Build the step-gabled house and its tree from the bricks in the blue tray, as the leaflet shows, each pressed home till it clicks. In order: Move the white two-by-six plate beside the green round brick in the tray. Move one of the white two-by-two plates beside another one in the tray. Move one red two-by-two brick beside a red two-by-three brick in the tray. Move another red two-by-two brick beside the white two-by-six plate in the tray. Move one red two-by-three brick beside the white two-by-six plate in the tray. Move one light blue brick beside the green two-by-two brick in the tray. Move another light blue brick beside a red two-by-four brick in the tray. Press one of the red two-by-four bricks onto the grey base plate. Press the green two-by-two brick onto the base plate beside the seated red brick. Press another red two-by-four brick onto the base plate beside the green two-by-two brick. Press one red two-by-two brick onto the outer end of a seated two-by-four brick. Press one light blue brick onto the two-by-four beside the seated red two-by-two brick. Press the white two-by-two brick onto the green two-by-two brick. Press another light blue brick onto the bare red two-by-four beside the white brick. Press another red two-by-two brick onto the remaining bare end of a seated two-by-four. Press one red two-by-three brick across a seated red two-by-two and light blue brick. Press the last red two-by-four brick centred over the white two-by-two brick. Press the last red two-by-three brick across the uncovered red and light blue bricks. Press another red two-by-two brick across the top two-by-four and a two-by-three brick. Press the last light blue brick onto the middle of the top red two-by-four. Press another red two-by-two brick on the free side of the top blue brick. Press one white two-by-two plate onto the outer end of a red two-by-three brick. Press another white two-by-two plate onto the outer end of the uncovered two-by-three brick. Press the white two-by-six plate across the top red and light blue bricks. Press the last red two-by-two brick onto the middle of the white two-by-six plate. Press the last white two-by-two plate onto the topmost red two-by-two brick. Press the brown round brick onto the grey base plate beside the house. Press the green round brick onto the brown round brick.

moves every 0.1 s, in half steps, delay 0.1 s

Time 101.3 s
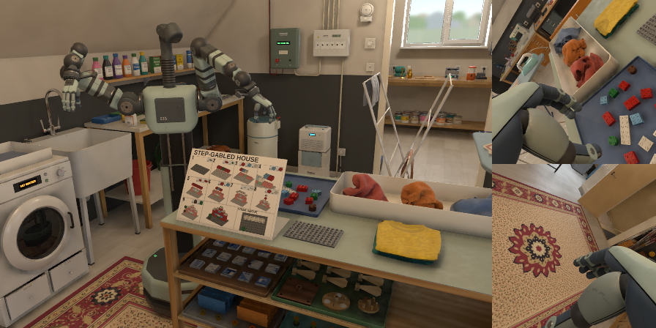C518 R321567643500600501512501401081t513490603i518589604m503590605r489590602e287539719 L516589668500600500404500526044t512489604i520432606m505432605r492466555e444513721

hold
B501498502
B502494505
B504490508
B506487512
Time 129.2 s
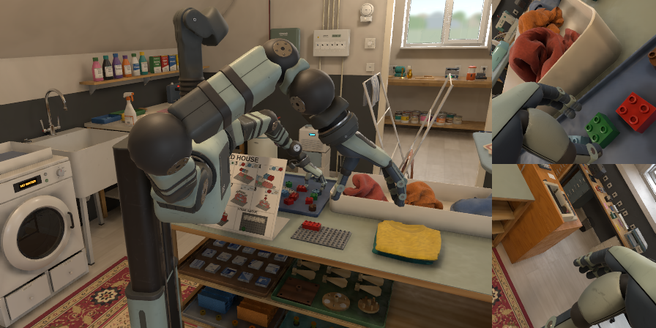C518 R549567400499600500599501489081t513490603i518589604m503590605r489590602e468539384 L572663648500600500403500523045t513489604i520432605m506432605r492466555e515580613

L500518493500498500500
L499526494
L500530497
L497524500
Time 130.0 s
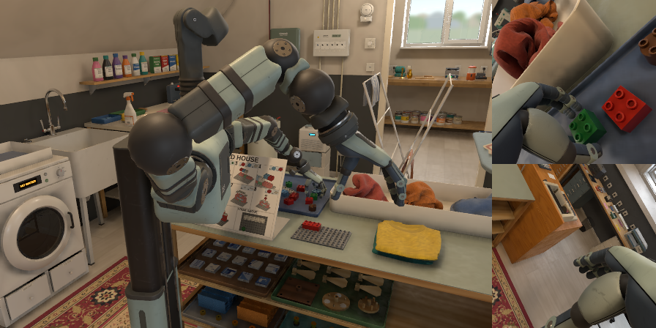C518 R549567400499600500599501489081t513490603i518589604m503590605r489590602e468539384 L572670648500600500402500522045t513489604i520432605m506432605r492466555e515586613

hold
L500500500
Lt500498500i500502500m500502500
Lt500495500i500505500m500505500
Lm500505500
Lt500495500i500505500m500506500
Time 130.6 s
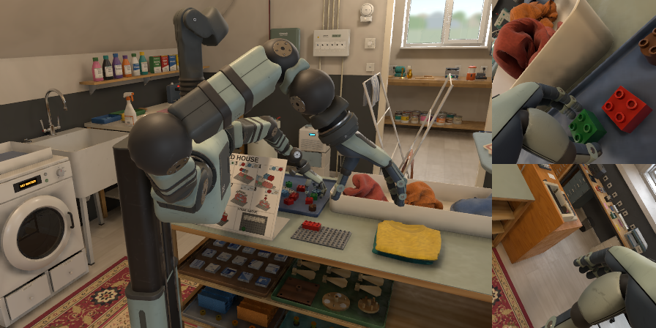C518 R549567400499600500599501489081t513490603i518589604m503590605r489590602e468539384 L572670648500600500402500522037t513486604i520436605m506436605r492466555e515586613

Lt500496500i500505500m500506500
Lt500496500m500506500
Lt500496500i500504500m500506500
Lt500501500i500504500m500501499
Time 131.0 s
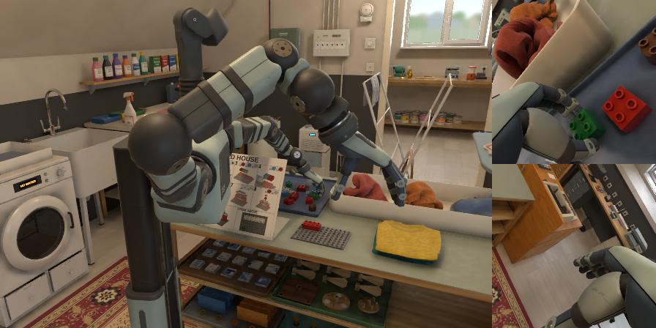C518 R549567400499600500599501489081t513490603i518589604m503590605r489590602e468539384 L572670648500600500402500522029t513483604i520441605m506441606r492466555e515586613

Li500505500m500500499
Lt500495499i500501500m500504499
Lt501486497i499503499m499507498r500499498
Lt501479495i499505498m499510497r500500497
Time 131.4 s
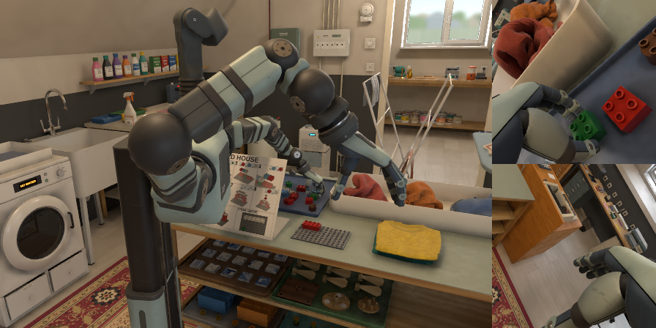C518 R549567400499600500599501489081t513490603i518589604m503590605r489590602e468539384 L572670648500600500402500522029t513484604i520442605m506443605r492466555e515586613

Li499507498
Li499508498m500510497r500500498
Lr500500498
Lm500510496r500500498
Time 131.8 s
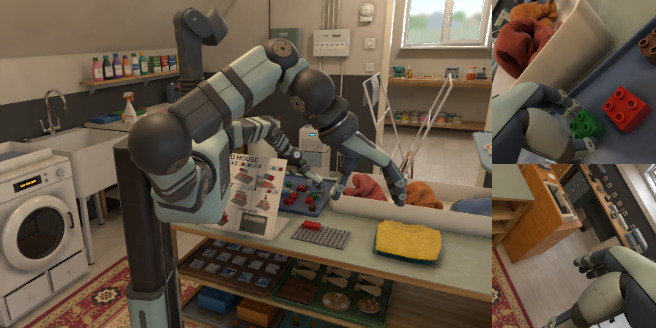C518 R549567400499600500599501489081t513490603i518589604m503590605r489590602e468539384 L572670648500600500402500522027t513482604i520442605m505443605r492466552e515586613

Lr500500498
hold
Lr500500498
L498500499
L498500496
Lr500499499
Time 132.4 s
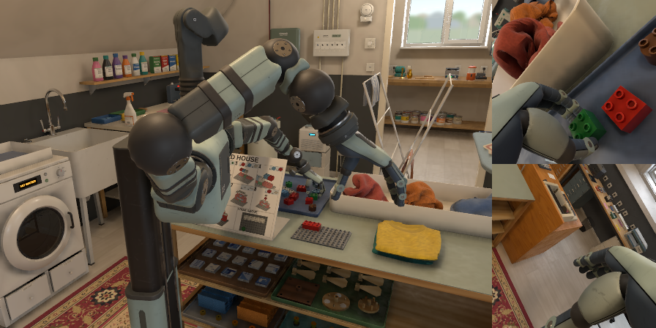C518 R549567400499600500599501489081t513490603i518589604m503590605r489590602e468539384 L572670647500600500402500522026t513482604i520442605m505443605r492466548e515585613

hold
hold
L498490499
L498474499r499499499
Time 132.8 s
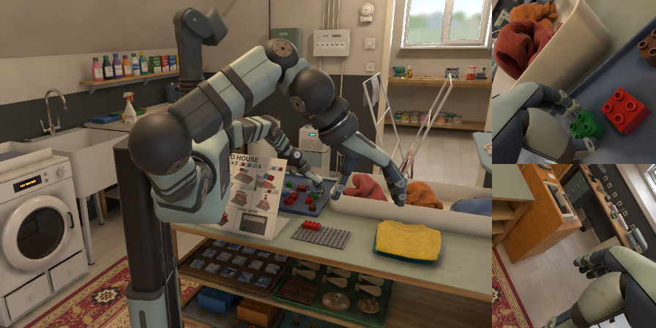C518 R549567400499600500599501489081t513490603i518589604m503590605r489590602e468539384 L572669647500600500402500522026t513482604i520443605m505443605r492465548e516584613

L501452496498494499500
L501434491498484499500
L507424473500474500500
L511422454502466501500
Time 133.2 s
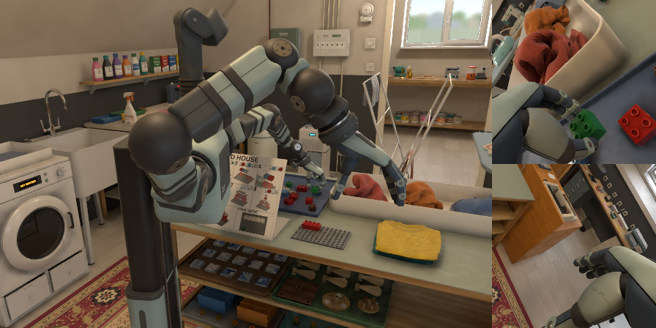C518 R549567400499600500599501489081t513490603i518589604m503590605r489590602e468539384 L574654643500600499400500508026t513482604i520443605m505443605r491464547e520568608

L515434434502462501500
L516450420500462500500
L515466410500462500500e536422402
L515478407499464502500e532438400
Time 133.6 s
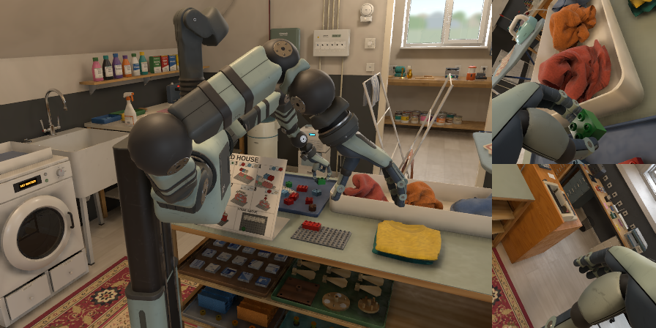C518 R549567400499600500599501489081t513490603i518589604m503590605r489590602e468539384 L577644628501600500401501483026t513482604i520443605m505443605r491464547e528547590

L513488403499464502500
L508494403500462500500
L502500401500462500500
L500504401500464500500
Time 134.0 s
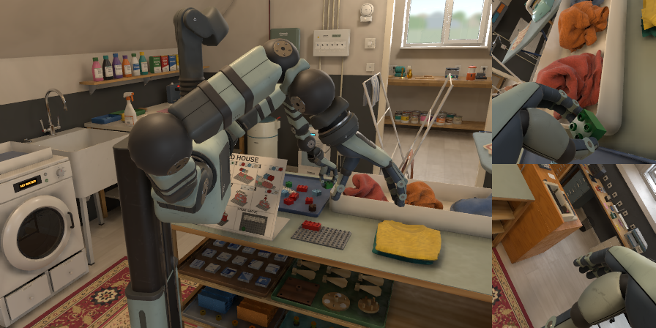C518 R549567400499600500599501489081t513490603i518589604m503590605r489590602e468539384 L579642608501600499410501457026t513482604i520443605m505443605r491464547e533538569

L495508400500464500500
L490514404500462500500
L481522410500462500500
L473532414500462500500
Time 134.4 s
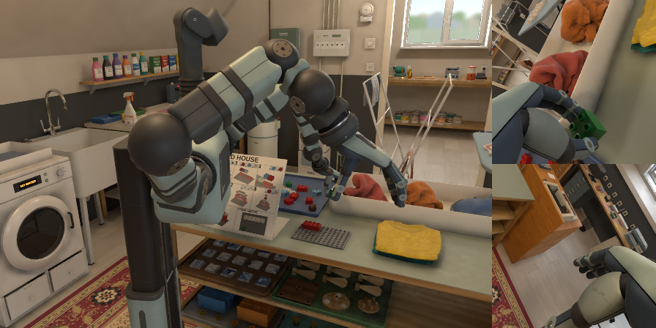C518 R549567399499600500599501489081t513490603i518589604m503590605r489590602e468539384 L577645586501600500425501434026t513482604i520443605m505443605r491464547e535538546

L465546425500462500500
L465556443500464500500e510536445
L471562462500468500500e516540474
L481558482498476499500e517542483
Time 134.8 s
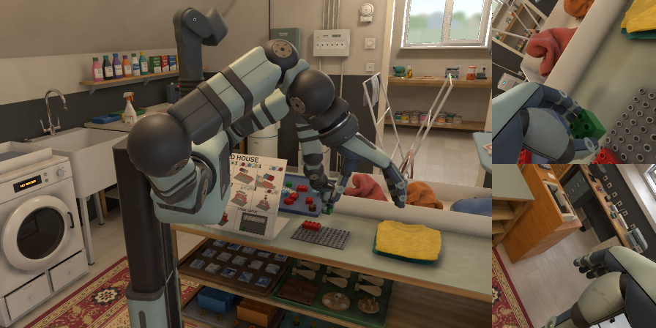C518 R549567399499600500599501489081t513490603i518589604m503590605r489590602e468539384 L571656573502600500444501417026t513482604i520443605m505443605r491464547e537546533

L489546495498482499500e514534488
L496530499500488500500e509522494
L497516500e503508500
L497506500
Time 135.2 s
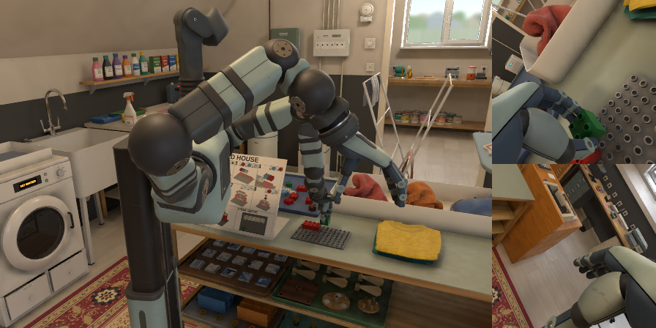C518 R549567399499600500599501489081t513490603i518589604m503590605r489590602e468539384 L570663572502600500452501412026t513482604i520443605m505443605r491464547e540552531

hold
hold
hold
hold
L499502504
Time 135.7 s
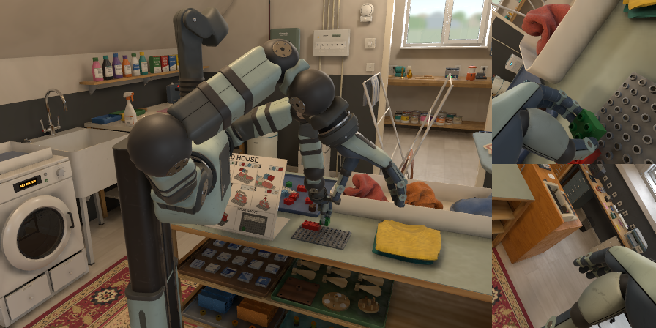C518 R549567399499600500599501489081t513490603i518589604m503590605r489590602e468539384 L570662572502600500452501412026t513482604i520443605m505443605r491464547e540552531

hold
hold
hold
L499510502502498501500
L498516499503496502500e505506506
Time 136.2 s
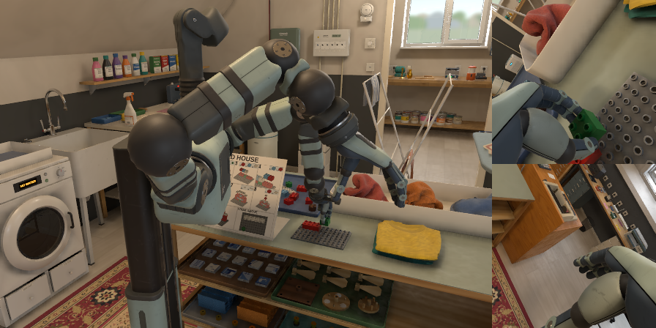C518 R549567399499600500599501489081t513490603i518589604m503590605r489590602e468539384 L570663572502600500452501412026t513482604i520443605m505443605r491464547e540553531

L498520499e508508516
L496522502e508510516
L498520503
L499514502
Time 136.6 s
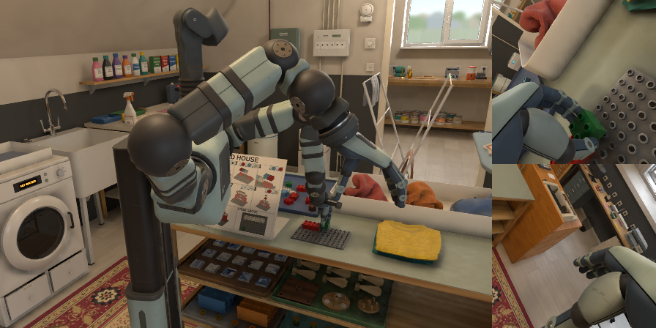C518 R549567399499600500599501489081t513490603i518589604m503590605r489590602e468539384 L569667572500600501454501411026t513482604i520443605m505443605r491464547e542556534

L499512502
L496514502
hold
hold
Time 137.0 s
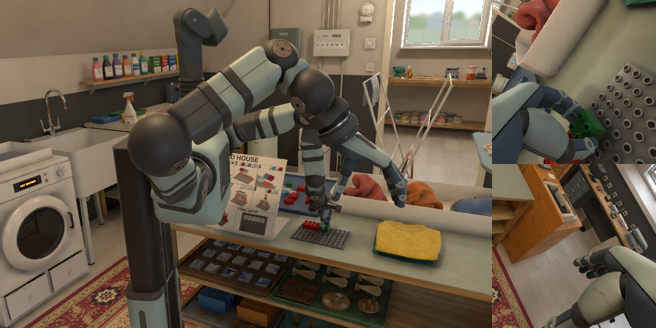C518 R549567399499600500599501489081t513490603i518589604m503590605r489590602e468539384 L569669572501600501454502411026t513482604i520443605m505443605r491464547e543558534

hold
L498504503500502500500
L496504502500504500500
hold
L496506502
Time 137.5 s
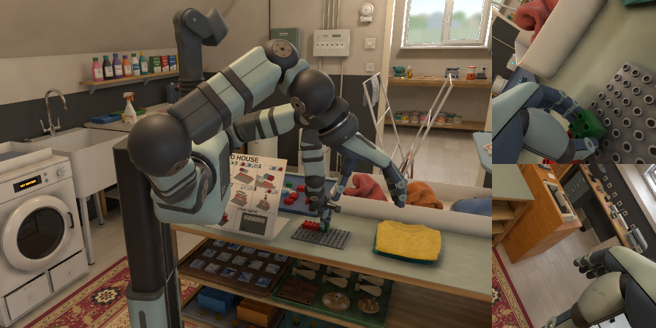C518 R549567399499600500599501489081t513490603i518589604m503590605r489590602e468539384 L569669572501600501452502412026t513482604i520443605m505443605r491464547e543558534

hold
L498504503
Lt499482495m499511496
hold
Lt500478494i499509498m499512495
L496510502t501472491i499512497m500515494
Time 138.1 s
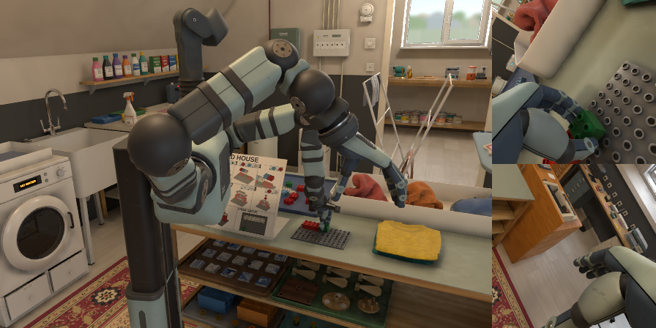C518 R549567399499600500599501489081t513490603i518589604m503590605r489590602e468539384 L569669572501600501452502412026t513482604i520443605m505443605r491464547e543558534

L496518502t501471490
L497522500t502470490i499513496m500516493
L497522500
L497520500
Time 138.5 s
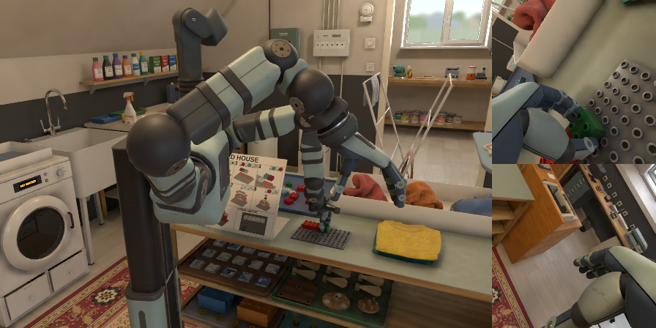C518 R549567399499600500599501489081t513490603i518589604m503590605r489590602e468539384 L569670572501600502452502412025t513482604i520443605m506444605r491464547e543560534

L497518500
L497512500t503470490i498513496m498515495
L497506500
L496506502
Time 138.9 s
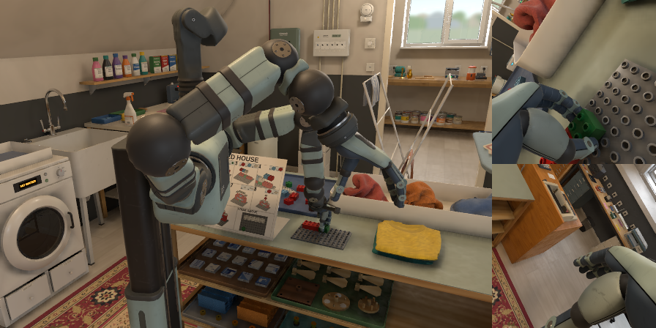C518 R549567399499600500599501489081t513490603i518589604m503590605r489590602e468539384 L569670572501600501452502412026t513482604i520443605m506444605r491464547e543559534

L496506502
hold
hold
L498506503t502477493i499510497m499512495
L499504504t500492499i500503500m500504499
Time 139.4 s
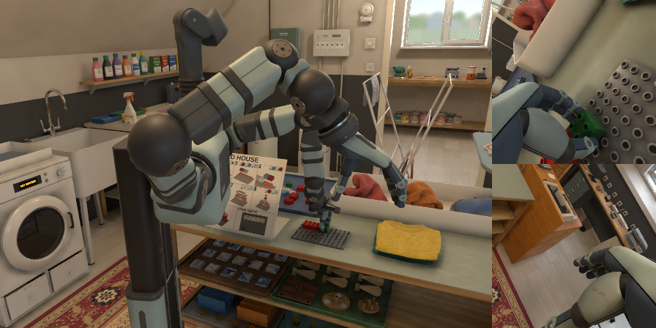C518 R549567399499600500599501489081t513490603i518589604m503590605r489590602e468539384 L569670572501600501452502412026t513482604i520443605m505444605r491464547e543559534

Lt500501500i500499500m501500500
L498502503m500499500
L499502502i500499500m500499500
L499500502t500500499i500499500m500499500
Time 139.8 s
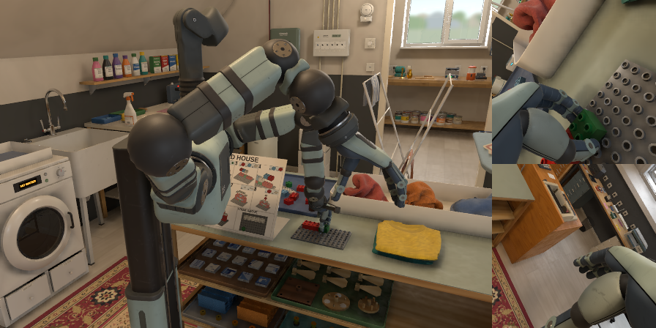C518 R549567399499600500599501489081t513490603i518589604m503590605r489590602e468539384 L569670572501600501452501412030t513484605i520442605m505442605r491464547e543559534

L499490502t500502500i500497500m500497500
L499478504t500505500i500493500m500492500r500501502
L504466518500492500500t500506500i500491500m500490500r501502505
L511462540500484500500t500504500i500494500m500493500r501502505
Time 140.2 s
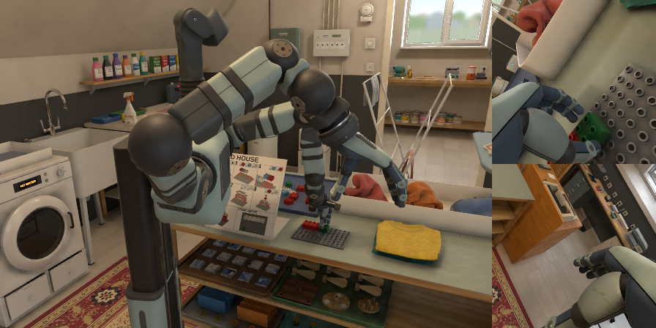C518 R549567399499600500599501489081t513490603i518589604m503590605r489590602e468539384 L570665574501600502454502411040t513488604i520436605m506435606r491465549e542554535

L516472570500478500500t500501500r500501505
L517488593499472502500r500500504
L507498606499468502500
L496502608500468500500r500500502
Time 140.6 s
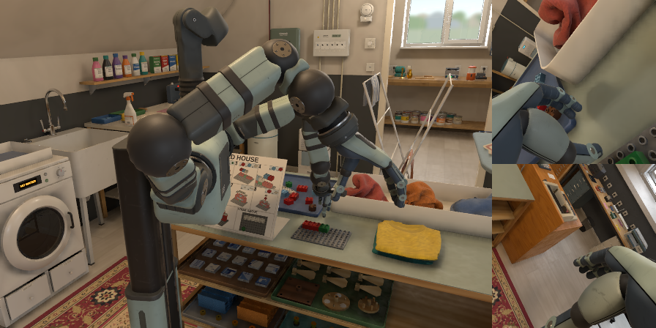C518 R549567399499600500599501489081t513490603i518589604m503590605r489590602e468539384 L573661592500600501473501404044t513489604i520433605m506432606r492466554e543552547

L483502606501470498500
L471500602500470500500
L459500598500468500500
L451502595500468500500
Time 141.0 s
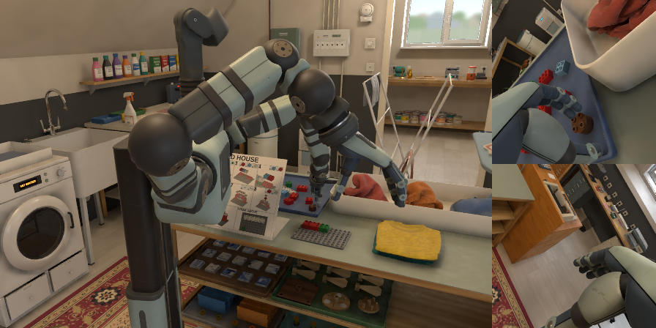C518 R549567399499600500599501489081t513490603i518589604m503590605r489590602e468539384 L566661616499600501499501400044t513489604i520433605m506432606r492466555e543554562

L443502592501470498500
L437502588501470498500
L430500583500468500500
L426500580500468500500
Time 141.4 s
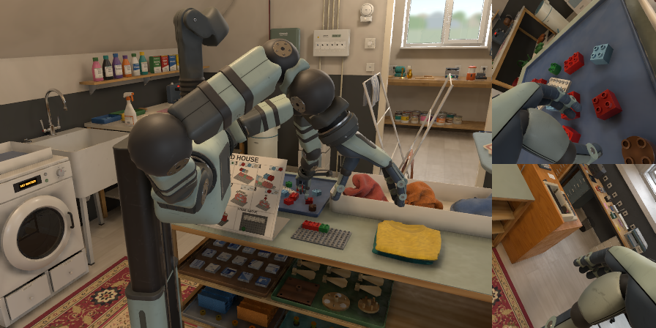C518 R549567400499600500599501489081t513490603i518589604m503590605r489590602e468539384 L554661633499600500519500402044t513489604i520433605m506432606r492466555e540556576

L424500576500470500500
L420500570500470500500
L417502568500468500500
L414502564501468498500
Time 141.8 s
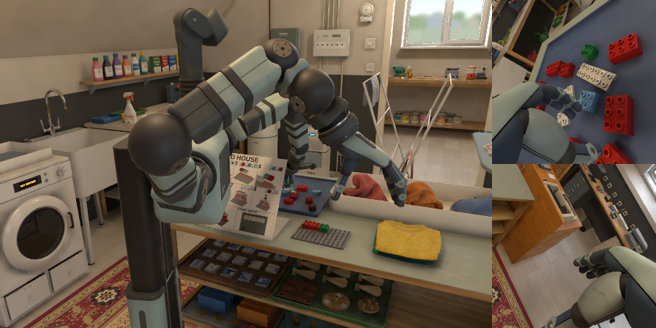C518 R549567400499600500599501489081t513490603i518589604m503590605r489590602e468539384 L537661649500600500542500409044t513489604i520433605m506432606r492466555e534557588

L411500562500468500500e471504543
L411500559500470500500
L409500558502470501500
L409500555502468501500
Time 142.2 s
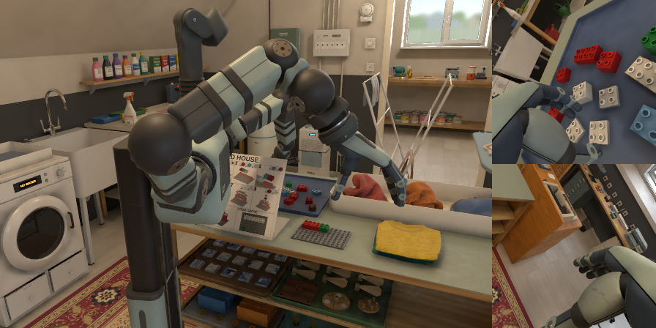C518 R549567400499600500599501489081t513490603i518589604m503590605r489590602e468539384 L518661662500600500562500421044t513489604i520433605m506432606r492466555e527559599

L414500551500470500500
L421502544500474500500
L433504535500480500500
L449506527501484498500
